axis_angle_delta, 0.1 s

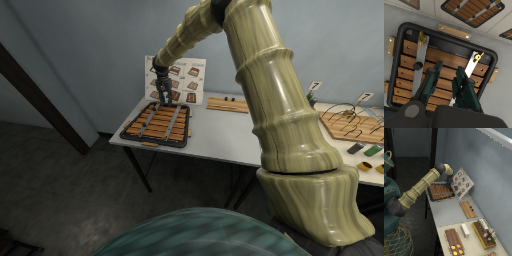R 885 -104 86, 0 0 -100, -48 -88 0, 34. Base. Head -18 45. Camera 128 -26 593, 67 -22 -71, -31 -95 0

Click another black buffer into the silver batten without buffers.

position: -1.5 -6.2 0.0; rotation: -0.83 0.55 0.13 0.3
base: 0.0 0.0 0.0
head: 0.1 0.0
